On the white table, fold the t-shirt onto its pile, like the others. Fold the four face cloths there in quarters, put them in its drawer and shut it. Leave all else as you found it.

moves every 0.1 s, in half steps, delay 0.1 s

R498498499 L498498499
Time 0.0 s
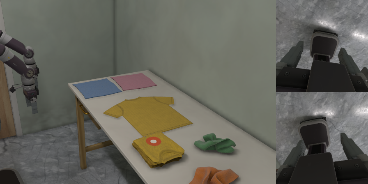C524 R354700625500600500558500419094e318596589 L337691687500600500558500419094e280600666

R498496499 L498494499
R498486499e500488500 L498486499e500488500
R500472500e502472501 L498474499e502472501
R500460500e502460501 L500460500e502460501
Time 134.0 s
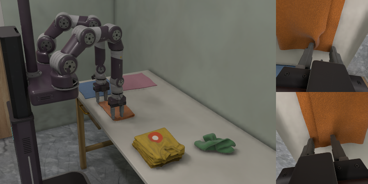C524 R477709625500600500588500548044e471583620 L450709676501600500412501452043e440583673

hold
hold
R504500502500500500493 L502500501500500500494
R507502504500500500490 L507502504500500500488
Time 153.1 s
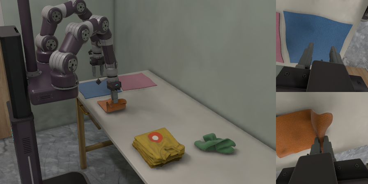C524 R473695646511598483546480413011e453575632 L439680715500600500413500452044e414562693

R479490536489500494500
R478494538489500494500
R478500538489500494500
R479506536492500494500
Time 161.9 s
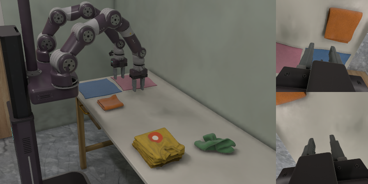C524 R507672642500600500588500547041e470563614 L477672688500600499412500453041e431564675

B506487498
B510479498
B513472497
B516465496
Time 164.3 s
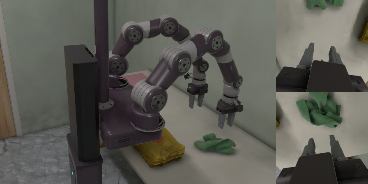C524 R611672545500600500593500538041e571563521 L586672594500600500408500462041e538564586

B507483498
B504491499
hold
hold
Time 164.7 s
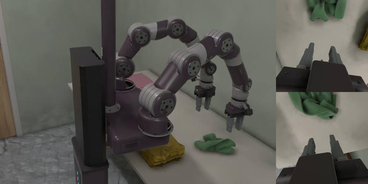C524 R618672538500600500593500537041e577563515 L592672587500600500407500462041e545564579

hold
hold
hold
R503504503500486500500 L498506488500498500500
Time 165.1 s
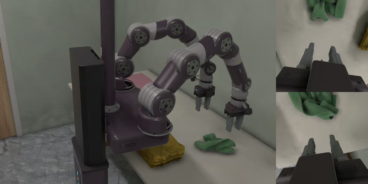C524 R617672539500600500593500537041e577563515 L592672588500600499407500462041e545564580

R507510509500472500500 L495514481
R510512513500466500500 L494518478500498500500
R510512513500466500500 L496518479500496500500
R508512512500466500500 L496516479
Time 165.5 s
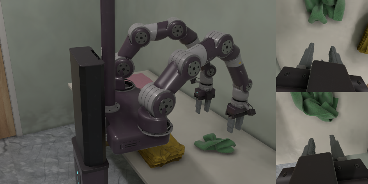C524 R619674541500600500586500552041e579565516 L592675585500600499408500461041e546566578

R508512512501466498500 L496516479500496500500
R510512513501466498500 L494516478
R510512513500466500500 L494518478501498498500
R510512513500466500500 L495518476501496498500
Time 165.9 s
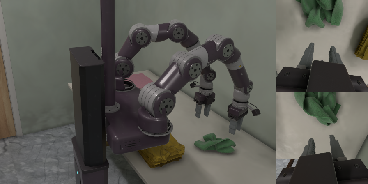C524 R621677543500600500570500572041e580569518 L591679580500600500409499459041e547568576

R509510510501466498503 L496518477500496500500
R509510510501466498500 L496516479
R510512513501466498500 L496516479500498500500
R510512513500466500500 L494518478500496500500
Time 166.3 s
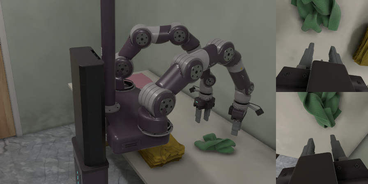C524 R624680546500600500549500587044e582573520 L591683576500600500410500457041e548570573

R510512513500466500500 L496518479
R508512512500466500500 L496516477500496500500
R508512512501466498500 L494516478500496500503
R511512511501468498500 L494518478
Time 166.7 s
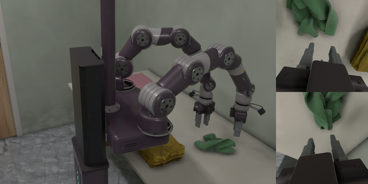C524 R626683549499600500525500597044e584578521 L590687571500600500411500454041e550573570

R511512511501468498500 L494518478500498500500
R508512512500466500500 L496516479500496500500
R508510512500466500500 L496516479499496497500
R508512512500466500500 L496518479499496497500
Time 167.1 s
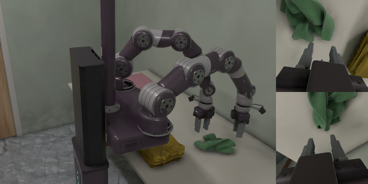C524 R629686551500600500501500600044e585583523 L589691567499600500412500452044e551576567

R508510512501468498500 L496516479
R506506507501480498500 L497510486500498500500
hold
hold
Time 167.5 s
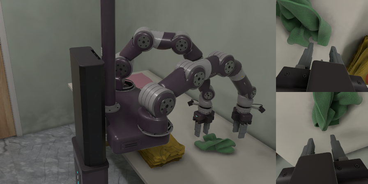C524 R631688553500600500479500598044e586587524 L589695563500600500413500450044e552578565

hold
hold
hold
L497498501
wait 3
R494510504500502500500 L497512501500500500496
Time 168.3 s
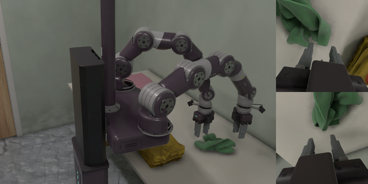C524 R631688553500600500479500598044e586587524 L589695563500600500413500450044e552578565

R488522508500504500497 L498528504500500500492
R487528512500504500500 L498534504
R487528510500504500500 L498532504
R491524505 L497524501
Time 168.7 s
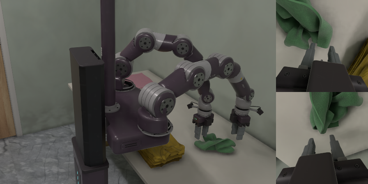C524 R629693555500600500482500598041e586591526 L589700563500600500413500450036e554583565

R494522500 L498516499
R498522499 L498512499
R498522499 L498512499
R498522499 L498514499
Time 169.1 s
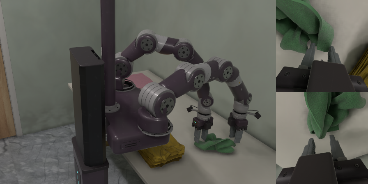C524 R628698556500600500482500598041e586594526 L589704564500600500413500450036e555586565

R498520499 L498514499
R498520499 L498512499
R498520499 L498510499
L498506499
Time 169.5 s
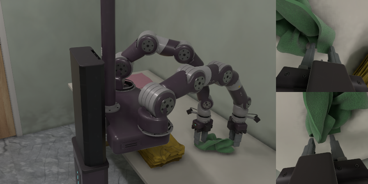C524 R628703556500600500482500598041e586598527 L589707564500600500413500450036e555588565

R498502499 L498502499
hold
hold
hold
hold
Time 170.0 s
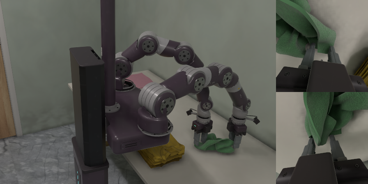C524 R628705555500600500482500598041e587600527 L589708563500600500413500450036e556589565

R497498501500500500494 L499498502500500500494
R497498501500500500488 L501498503500500500490
L504498502
R498498499500500500494 L502498501500500500494
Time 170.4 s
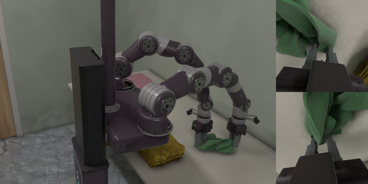C524 R628705556500600500482500598029e587600527 L589708564500600500413500450026e556589565

L502498501
R498498499500500500494 L501498503500500500495
hold
R498498499501500498495 L500498500500500500495
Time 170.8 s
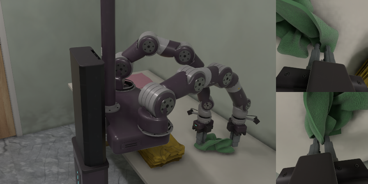C524 R628705556499600500482500598017e587600527 L590708564500600500413500450015e556590566

L502498501
hold
hold
R498498499500500500496 L498500499501500498497
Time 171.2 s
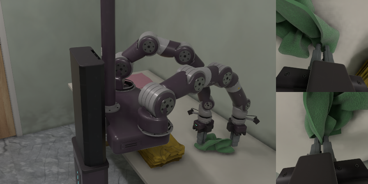C524 R628705556500600500482500598012e586599527 L590708564500600500413500450010e556590566

hold
L500498500500500500500
hold
L497498501500500500495
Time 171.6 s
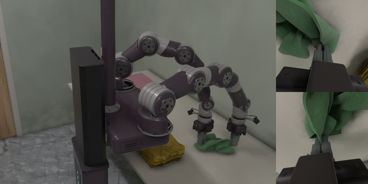C524 R628705556500600500482500598008e587599527 L590708564500600500413500450005e556590566

hold
L498500499
hold
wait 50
R496486498502506501500 L499488502
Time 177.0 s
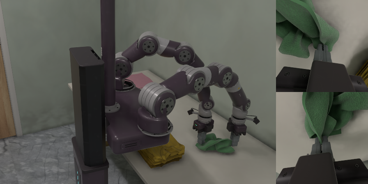C524 R628705556500600500482500598008e587599527 L590708564500600500413500450002e556590566

R495474496503510499500 L498476504501502498500
R493468495503512499500 L497468503502502496500
R491464494503514497500 L497464503502502496500
R491462494505516498500 L497462503502502496500
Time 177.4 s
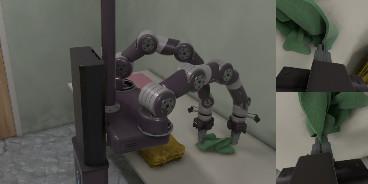C524 R628701555501600502488498599008e586595526 L590704565501600501413501451002e555586566

R491462494505516498500 L497460503503500497500
R490460494503516499500 L498458506503500497500
R490458494503518499500 L498458506502502496500
R488456493505518498500 L497456507502502496500
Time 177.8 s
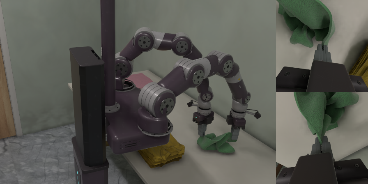C524 R626692554503600505502495600008e584583524 L590695566505600502413505451002e551577566

R488456493505518498500 L497454507502502496500
R486454492505520498500 L497452507503502497500
R485454490505522498500 L496452509503502497500
R483452489505522498500 L495452511502502494500
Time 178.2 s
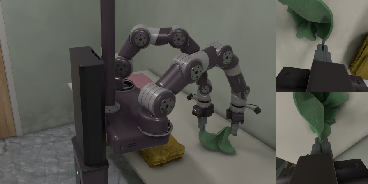C524 R624684553506599508514491599008e581575522 L590687568507600503412508453002e548571567

R483452489505522498500 L495452513503502493500
R481452488506524496500 L494450515505502493500
R479454487508526497500 L494450515504504495500
R479454487507526499500 L496450516504504495500
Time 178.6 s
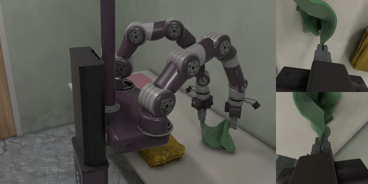C524 R621674550511599511530486594008e576565518 L589676570512599505412513454002e542562568

R480452485505524498500 L496450516503502493500
R480452485506526496500 L495448517503502493500
R478452485506526496500 L493450517505502493500
R477452487507524499500 L493450517505502493500
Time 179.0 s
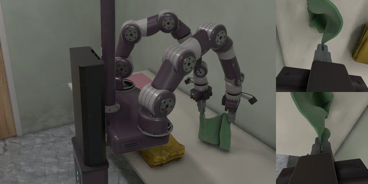C524 R616663547517598514549479585008e568553513 L588664574518598508412519457002e533553569

R479454487507524499500 L495452517505504493500
R480454485506526496500 L495450517503504493500
R482452486506524496500 L496450516502502494500
R481452488505524498500 L494450515504502495500
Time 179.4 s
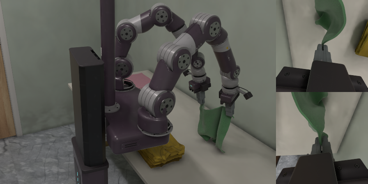C524 R612653544522596516563474573007e560545508 L587654578523597510412525459002e525547571

R483454489505522498500 L495454513504502495500
R485456490505522498500 L497454512503502493500
R487456490505522498500 L495454511502502494500
R487458490505520498500 L495456511504502495500
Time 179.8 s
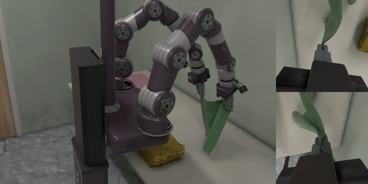C524 R609644542526595516574470560007e552539503 L586644581527595511413530461002e518542571

R486460492505520498500 L496458509504502495500
R486460492505518498500 L497458507502502494500
R489460491505518498500 L497460507502502494500
R490462492505518498500 L497464507502502494500
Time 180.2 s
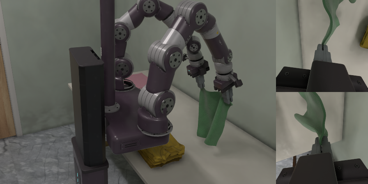C524 R607636540530594515580466549007e547536500 L586636583531594513413533463002e514540571

R490466494503516497500 L497464507503502497500
R490470494503514499500e486496492 L495468507503502497500e485484500
R491472494503512499500e481490488 L498472506502502496500e487486501
R494482498503508499500e488494493 L498482504e491492501
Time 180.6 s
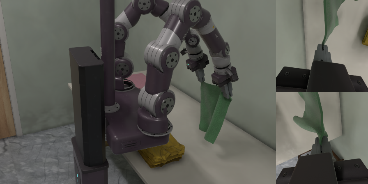C524 R605628539534593514585463537007e541533496 L585628585534593514414537465002e508536571

Re494498498 Le498498499
R498498499
hold
hold
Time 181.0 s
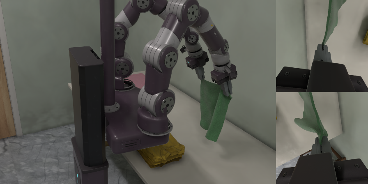C524 R604627539534593514586463535007e540533496 L585627585534593514414537465002e508536571

hold
hold
R496498498
hold
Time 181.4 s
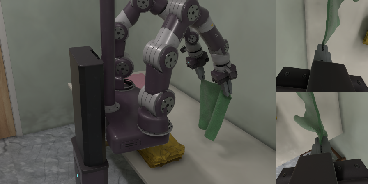C524 R604627539534593514586463535007e540533496 L585627585534593514414537465002e508536571

hold
hold
hold
hold
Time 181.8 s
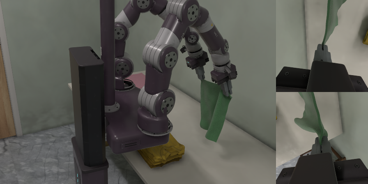C524 R604627539534593514586463535007e540533496 L586627585534593514414537465002e508536571

hold
hold
hold
hold
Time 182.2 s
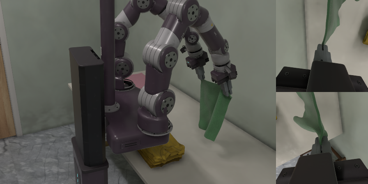C524 R604627539534593514586463535007e540533496 L586627585534593514414537465002e508536571

hold
hold
hold
hold
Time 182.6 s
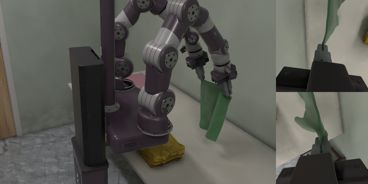C524 R604627539534593514586463535007e540533496 L586627585534593514414537465002e508536571

hold
hold
hold
hold
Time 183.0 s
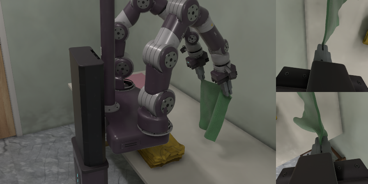C524 R604627539534593514586463535007e540533496 L586627585534593514414537465002e508536571

hold
hold
hold
hold
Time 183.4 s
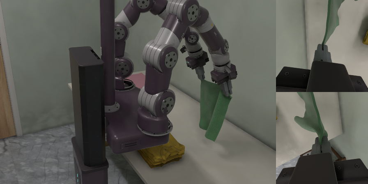C524 R604627539534593514586463535007e540533496 L586627585534593514414537465002e508536571

hold
hold
hold
hold
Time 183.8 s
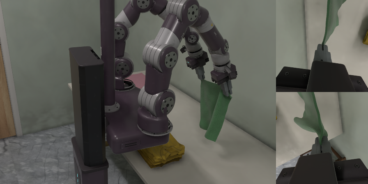C524 R604627539534593514586463535007e540533496 L586627585534593514414537465002e508536571

hold
hold
hold
hold
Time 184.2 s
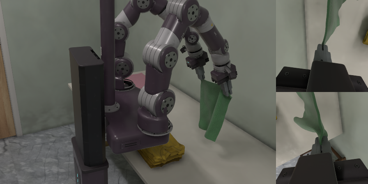C524 R604627539534593514586463535007e540533496 L586627585534593514414537465002e508536571

hold
hold
hold
R496498498496502500500 L496496498
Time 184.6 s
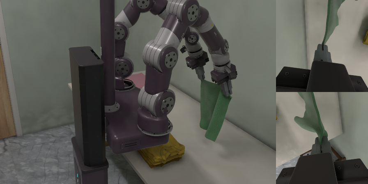C524 R604627539534593514586463535007e540533496 L586627585534593514414537465002e508536571

R497496497490504498500 L496494500499500502500
R497496497486506498500 L495494502498500504500
R495496496484506498500 L493494501498500504500
R496496494482506497500 L493494501498500504500
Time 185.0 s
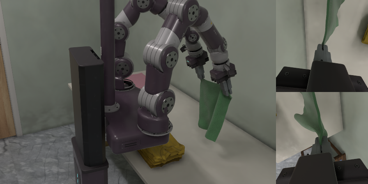C524 R604627538535593504587466535007e541533498 L585626585532594513413535465002e508535571

R496496494480506496500 L493492501498500506500
R498496495480506496500 L493492501498500506500
R496496494479508498500 L493494501498500506500
R496496494479508498500 L493492501498500506500
